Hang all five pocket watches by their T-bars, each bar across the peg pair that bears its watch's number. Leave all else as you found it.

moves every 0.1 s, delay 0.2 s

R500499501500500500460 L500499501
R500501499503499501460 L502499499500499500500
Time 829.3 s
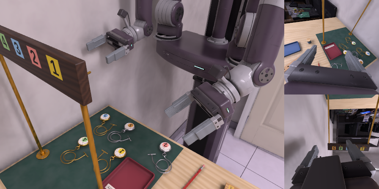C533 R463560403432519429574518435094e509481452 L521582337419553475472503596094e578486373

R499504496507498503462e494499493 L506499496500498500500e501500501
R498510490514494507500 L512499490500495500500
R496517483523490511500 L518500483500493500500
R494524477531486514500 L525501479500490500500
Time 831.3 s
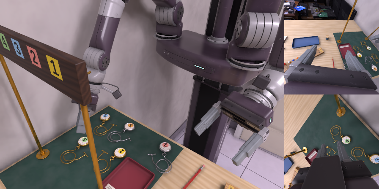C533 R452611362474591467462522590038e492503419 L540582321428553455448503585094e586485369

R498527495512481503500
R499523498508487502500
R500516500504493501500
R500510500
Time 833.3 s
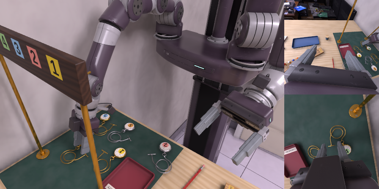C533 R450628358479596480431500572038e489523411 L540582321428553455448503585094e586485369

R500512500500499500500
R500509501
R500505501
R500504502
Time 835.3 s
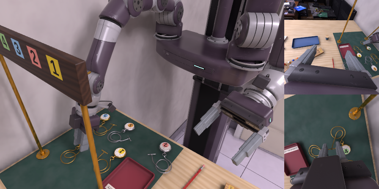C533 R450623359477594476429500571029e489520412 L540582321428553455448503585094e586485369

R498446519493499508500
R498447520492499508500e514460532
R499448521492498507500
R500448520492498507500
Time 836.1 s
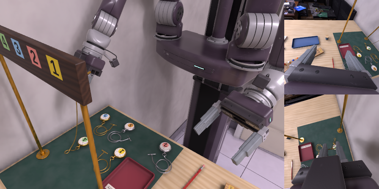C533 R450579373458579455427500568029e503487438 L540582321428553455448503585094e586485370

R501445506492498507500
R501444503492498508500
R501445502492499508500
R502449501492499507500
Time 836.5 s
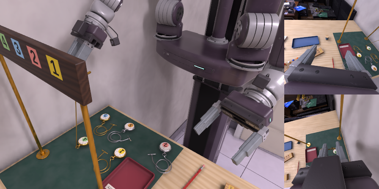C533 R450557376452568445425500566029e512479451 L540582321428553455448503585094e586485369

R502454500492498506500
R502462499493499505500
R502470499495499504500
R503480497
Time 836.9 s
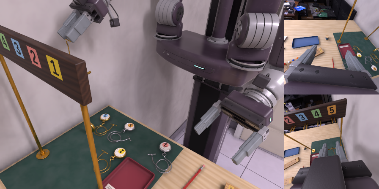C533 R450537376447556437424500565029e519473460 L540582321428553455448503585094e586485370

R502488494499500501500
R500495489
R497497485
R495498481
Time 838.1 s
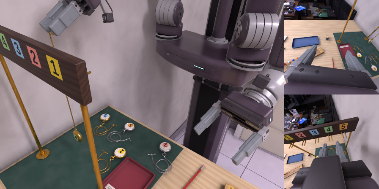C533 R448529359445553435424500564029e516474451 L540582321428553455448503585094e586485370

R500499499
R500499500
hold
hold
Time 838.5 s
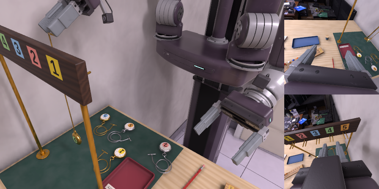C533 R448529358445553435423500564029e515474450 L540582321428553455448503585094e586485370

hold
hold
hold
hold
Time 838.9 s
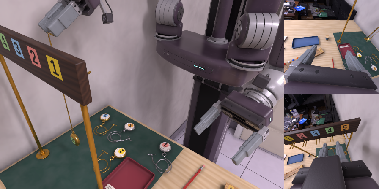C533 R448529358445553435423500564029e515474450 L540582321428553455448503585094e586485370

hold
hold
hold
hold
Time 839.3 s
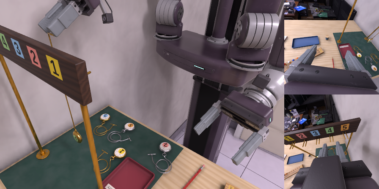C533 R448529358445553435423500564029e515474450 L540582321428553455448503585094e586485370

hold
hold
hold
hold
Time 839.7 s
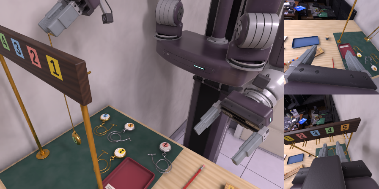C533 R448529358445553435423500564029e515474450 L540582321428553455448503585094e586485370

hold
hold
hold
hold
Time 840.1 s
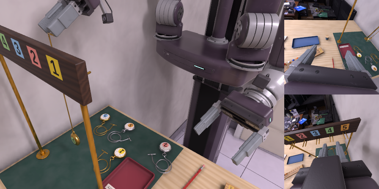C533 R448529358445553435423500564029e515474450 L540582321428553455448503585094e586485370

R498499499
R497499497
R495499495
R494498493499499500500
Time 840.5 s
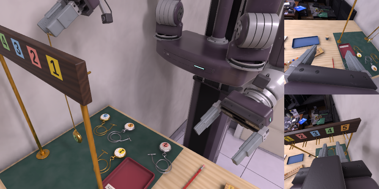C533 R448529358445553435423500564029e515474450 L540582321428553455448503585094e586485370

R493499493
R493499493
R493499493
R493500493
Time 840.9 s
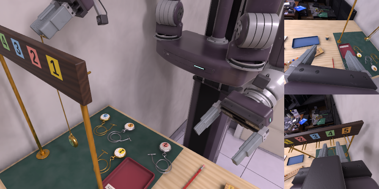C533 R445530354446553434423500564029e512474447 L540582321428553455448503585094e586485370

R493502493
R493504493
R493506493
R493506493
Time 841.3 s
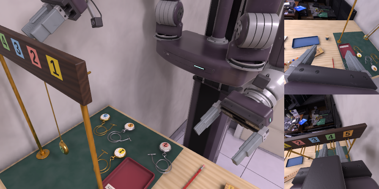C533 R442531350446553434423500564029e510475443 L540582321428553455448503585094e586485370

R495505495
R496502497
hold
hold
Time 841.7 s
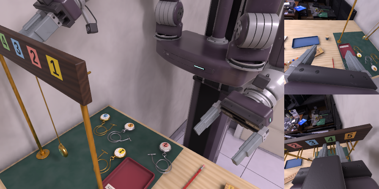C533 R439534347446553434423500564029e507478439 L540582321428553455448503585094e586485370

hold
hold
hold
hold
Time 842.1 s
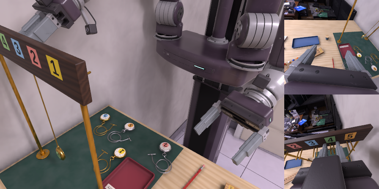C533 R439534347446552434423500564029e506479439 L540582321428553455448503585094e586485370

hold
hold
hold
hold
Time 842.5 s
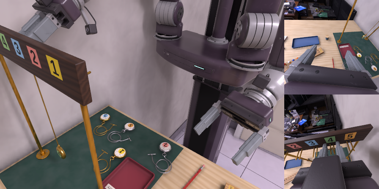C533 R439534347446552434423500564029e506479439 L540582321428553455448503585094e586485370

hold
hold
hold
hold
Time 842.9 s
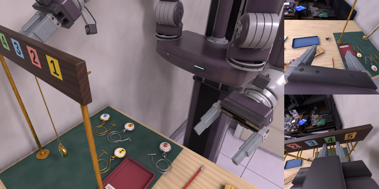C533 R439534347446552434423500564029e506479439 L540582321428553455448503585094e586485370

hold
hold
hold
hold
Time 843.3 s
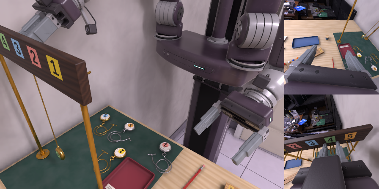C533 R439534347446552434423500564029e506479439 L540582321428553455448503585094e586485370

R500499501501500500509
hold
hold
hold
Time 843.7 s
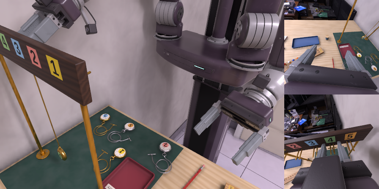C533 R439534347446553435423500564038e506479439 L540582321428553455448503585094e586485370

R501499502
hold
hold
hold
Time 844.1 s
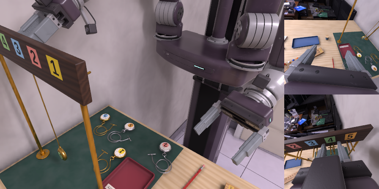C533 R439534347446553435423500564038e506478438 L540582321428553455448503585094e586485370

hold
hold
hold
hold
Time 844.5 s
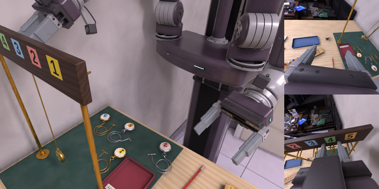C533 R439534347446553435423500564038e506479438 L540582321428553455448503585094e586485370

hold
hold
hold
hold
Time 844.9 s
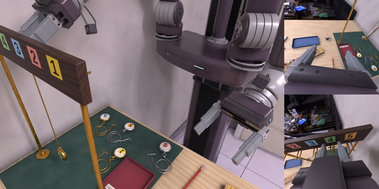C533 R439534347446553435423500564038e506479438 L540582321428553455448503585094e586485370

hold
hold
hold
hold
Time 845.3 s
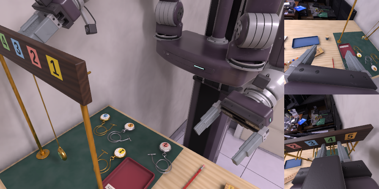C533 R439534347446553435423500564038e506479438 L540582321428553455448503585094e586485370

hold
hold
hold
R504499506
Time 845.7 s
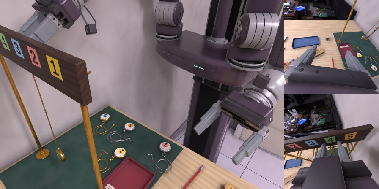C533 R439534347446553435423500564038e506479438 L540582321428553455448503585094e586485370

R508500511
R515506520
R520514527501499499500
R523526531504498497500
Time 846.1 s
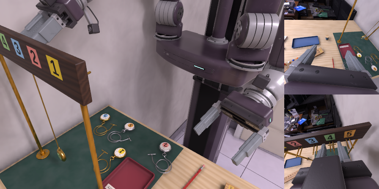C533 R441534349446553435423500564038e508478440 L540582321428553455448503585094e586485370

R522536532508497496500
R520545529510496494500
R517549526511495493500
R515552523512494493500
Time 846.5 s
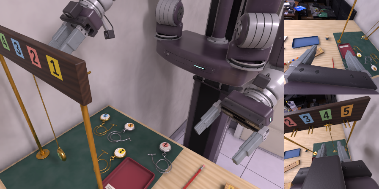C533 R450546362450559437421498561038e513480449 L540581321428553455448503585094e586485370

R514553522513494493500
R514553522512495493500
R514552521512495493500
R513552522512495493500
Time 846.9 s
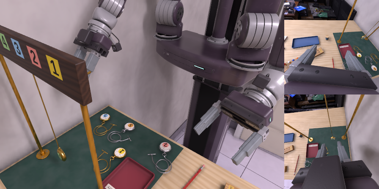C533 R456567371462574444416497554038e510479446 L540582321428553455448503585094e586485370

R513552522512495493500
R513552522512495493500
R513551522512494493500
R513550521511494494500
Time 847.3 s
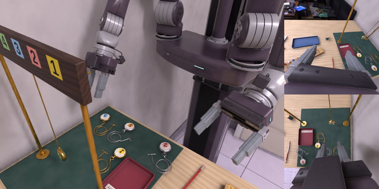C533 R461589379473586456412497547038e503483438 L540582321428553455448503585094e586485370

R513550521511495494500
R513549522510496494500
R513546521508497495500
R511540518505498497500
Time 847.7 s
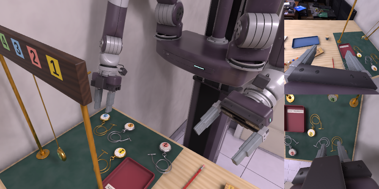C533 R467611388485594469408499540038e494492430 L540582321428553455448503585094e586485370

R508532514503498499500
R506521510
R504512507e505514506 Le500500499
R502505503e503507504
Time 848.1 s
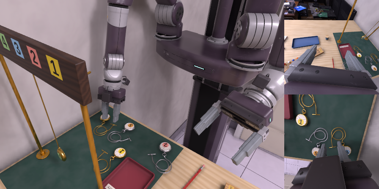C533 R471627394490596475407500536038e491505426 L540582321428553455448503585094e586485370

R501501502e500503501
Re499500500
R500499501
hold
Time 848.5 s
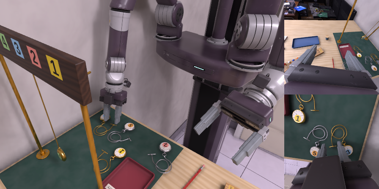C533 R472629395490596475407500536038e492508428 L540581321428553455448503585094e586485369

hold
R500503501
R499508500500499500500
R500511500
R500511500500499500500
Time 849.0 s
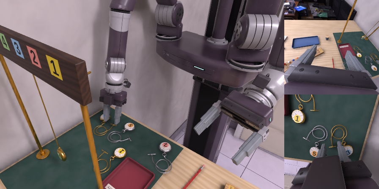C533 R471630395490596475407499536038e492509428 L540582321428553455448503585094e586485369

R500509501
R500506501
R500504501
R500503501
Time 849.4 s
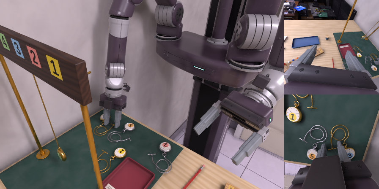C533 R471635395490596475406500535038e491513427 L540582321428553455448503585094e586485369

R500501501
hold
hold
R500500501500500500489
hold
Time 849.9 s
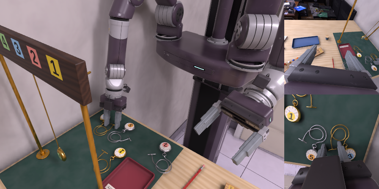C533 R471636395490596475406500535038e491515427 L540582321428553455448503585094e586485369

hold
hold
hold
hold
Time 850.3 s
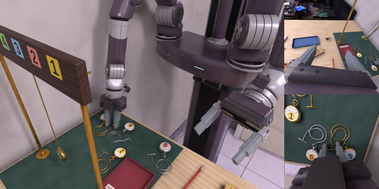C533 R471636395491596475406500535029e490514427 L540582321428553455448503585094e586485369

R501494501
R500485501
R499470502499502501500
R499457505497504501500
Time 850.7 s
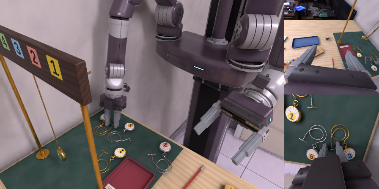C533 R471634395491596475406500535029e491514427 L540582321428553455448503585094e586485369

R498447508494508502500
R496443510493511503500
R495442512493512504500
R495442514493513504500
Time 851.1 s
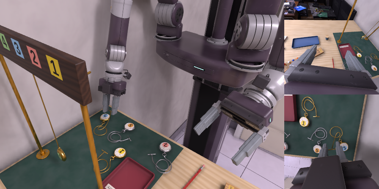C533 R470616397486594470410500543029e494500433 L540582321428553455448503585094e586485369

R494442514492514504500
R494442513493514504500
R495442512494513504500
R495441511494513505500
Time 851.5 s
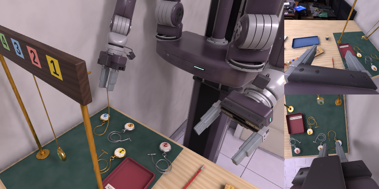C533 R468592402473589464419500559029e506482447 L540582321428553455448503585094e586485369

R496441509494514506500
R498441507494514506500
R500440504494514506500
R500441502495514506500
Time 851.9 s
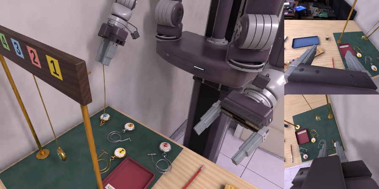C533 R466567406459583463432500573029e519470461 L540582321428553455448503585094e585485369

R500445501495513507500
R500451500495512507500
R501459498496510507500
R503467493496506507500
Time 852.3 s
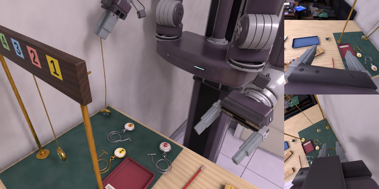C533 R466544407445576466447500585029e531465474 L540581321428553455448503585094e586485369

R506478484495500508500
R509486475495495509500
R509493464494492510500
R508496453493491511500
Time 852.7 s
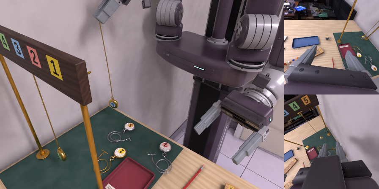C533 R467533403436569466453500588029e533463478 L540581321428553455448503585094e586485369

R504498445493489509500
R499498440494488507500
R492499442496488504500
R488499446498488502500
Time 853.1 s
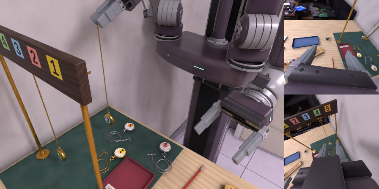C533 R470531382433555451441500580029e530465469 L540581321428553455448503585094e586485369

R486499453499489501500 L500499501
R485498459499490500500
R484498464499491500500
R483497467499493500500
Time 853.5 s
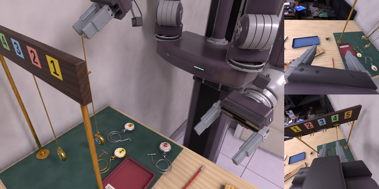C533 R465532359440553440429499571029e523469453 L540582321428553455448503585094e586485369

R483497471500495500500
R483497476500497500500
R486497481
R488497487
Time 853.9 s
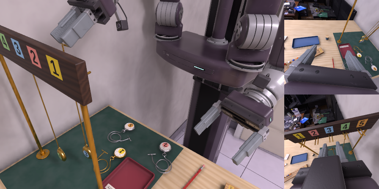C533 R458532346445554436423500564029e517472442 L540582321428553455448503585094e586485369

R491497492
R494498495
R495500496
R495501496
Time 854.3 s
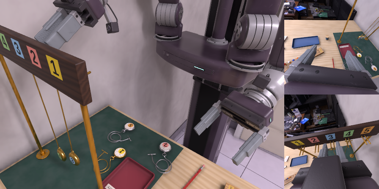C533 R454531340446553435423500564029e513474436 L540582321428553455448503585094e586485369

R495502496
R496502497
R497502498
R498501499
